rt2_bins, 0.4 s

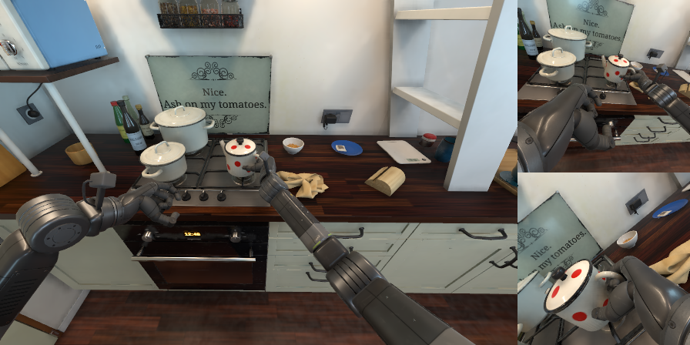R 723 27 110, 65 70 -30, 74 -67 2, 20, tips 10 3 124, 21 44 66, 6 33 89, -14 66 122, -34 78 112. L 411 197 186, 16 -72 -68, -98 -21 0, 26, tips 16 -19 106, 16 -76 107, 6 -43 74, -10 -40 66, -21 -39 59. Base. Head 0 38. Camera 83 3 561, 78 0 -62, 0 -100 0

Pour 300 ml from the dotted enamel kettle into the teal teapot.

0 127 128 151 127 123 129 234 130 129 129 128 127 125 128 128 128 130 127 128 128 128 128 127 128 128 128 128 128 187 128 128 128 128 128 128 128 128 128 128 128 128 128 128 128 128 128 128 128 128
